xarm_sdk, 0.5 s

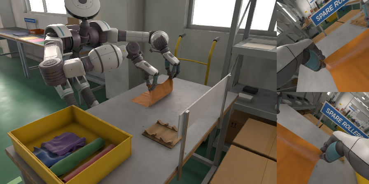R 797 -44 981, 7 0 -100, 99 7 7, 0, tips 22 49 153, 32 62 155, 6 59 153. L 792 210 980, 7 0 -100, -100 6 -7, 0, tips 19 -47 153, 31 -61 154, 6 -59 153. Base. Camera 1429 -954 1465, -57 71 -42, 78 63 1
right.set_servo_cartesian([796.9, -44.4, 981.4, 176.1, 0.4, 94.2])
right.set_gripper_position(0)
right.move_thumb(21.8, 49.4, 153.2)
right.move_index(32.0, 61.8, 154.8)
right.move_middle(6.0, 59.0, 153.3)
left.set_servo_cartesian([791.8, 209.8, 980.2, -175.9, 0.1, -93.5])
left.set_gripper_position(0)
left.move_thumb(19.5, -46.9, 153.3)
left.move_index(31.1, -60.6, 154.3)
left.move_middle(5.7, -59.0, 153.5)
base.move(0.0, 0.0, 0.0)

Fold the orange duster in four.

right.set_servo_cartesian([752.1, -45.4, 968.2, 167.0, 0.6, 94.2])
right.move_thumb(24.6, 76.8, 140.9)
right.move_index(28.8, 42.3, 145.3)
right.move_middle(6.8, 53.1, 148.9)
left.set_servo_cartesian([746.8, 210.8, 967.1, -167.0, 0.2, -93.4])
left.move_thumb(24.9, -76.9, 140.8)
left.move_index(28.2, -41.3, 145.1)
left.move_middle(6.7, -51.0, 148.9)
base.move(-0.1, 0.0, 0.0)
